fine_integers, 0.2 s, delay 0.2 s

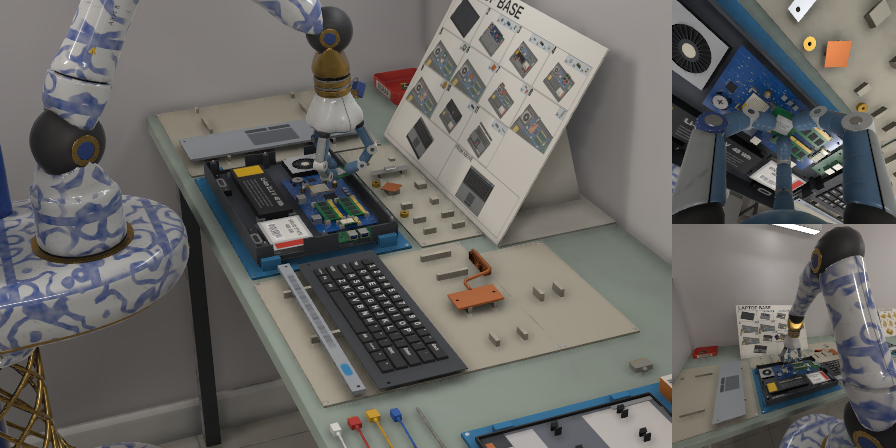R 486 -14 45, 4 4 -100, 23 -97 -3, 21, tips 0 -18 133, 16 9 133, -16 9 132. Base. Camera -69 -1615 832, 29 84 -46, 94 -34 -3
48640,-1450,4500,-30843,-3591,-695,2130,0,-1802,13265,1645,944,13266,-1646,940,13243,0,0,0

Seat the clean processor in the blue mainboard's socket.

46332,1269,3599,-31486,-150,-12,634,0,-1503,13083,1143,653,12973,-1158,735,12958,2,-11,-1
